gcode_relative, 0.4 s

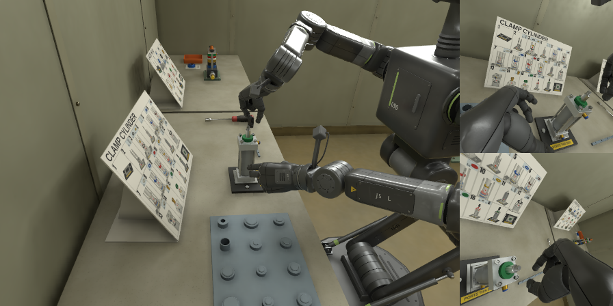R 526 -55 220, -18 -18 -97, 70 -71 0, 8, tips 15 30 124, 15 62 125, 6 44 74, -10 40 66, -22 39 60. L 509 115 145, -1 -85 -53, -100 1 0, 62, tips 15 2 125, 19 -95 126, 5 -55 108, -10 -41 66, -21 -39 60. Base. Camera 682 778 614, -9 -85 -53, -100 9 2

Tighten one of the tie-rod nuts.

T1 G91 G1 X0.0 Y0.0 Z0.0 A0.0 B0.0 C0.0 S7.8
T2 G91 G1 X0.0 Y0.0 Z0.0 A0.0 B0.0 C0.0 S96.0
T2 M100 (thumb) -0.2 2.0 -0.3
T2 M100 (index) 2.9 -2.9 -0.4
T2 M100 (middle) 0.5 -25.7 1.8
